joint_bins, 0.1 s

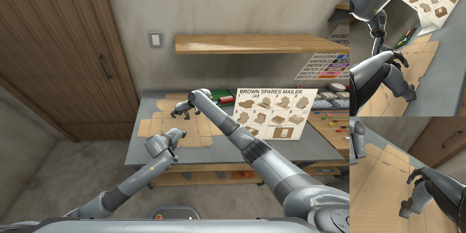R joints 43 23 -35 75 67 -68 -39, 636 -35 848, 0 2 -100, 29 96 2, 34, tips 17 12 112, 27 81 113, 6 44 75, -13 40 67. L joints 3 23 -49 119 -3 -55 26, 465 -21 842, 20 -14 -97, -81 54 -24, 34, tips 17 -12 112, 27 -80 113, 6 -44 75, -13 -40 67. Torso joints 669. Base. Head 0 48. Camera 129 0 1422, 67 0 -74, 0 -100 0

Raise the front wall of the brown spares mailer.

127 127 128 127 128 129 127 90 128 128 128 128 128 128 128 128 128 128 128 128 127 128 128 127 127 129 128 90 128 128 128 128 128 128 128 128 128 128 128 128 128 128 128 128 128 128
